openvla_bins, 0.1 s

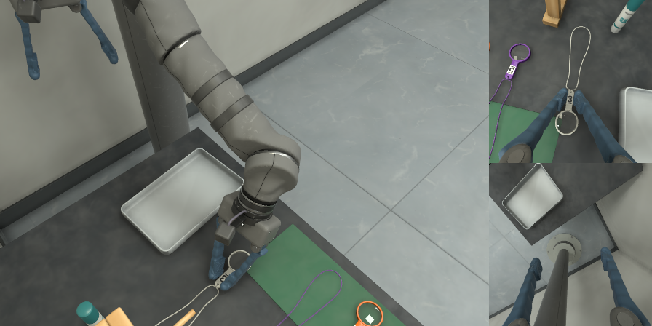R -313 -184 732, 0 62 78, -95 25 -19, 124. L -40 208 735, -34 83 44, -74 -53 42, 13. Camera 722, 0 -62 -78

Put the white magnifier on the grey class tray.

128 128 128 128 128 128 255 127 120 119 128 133 134 21
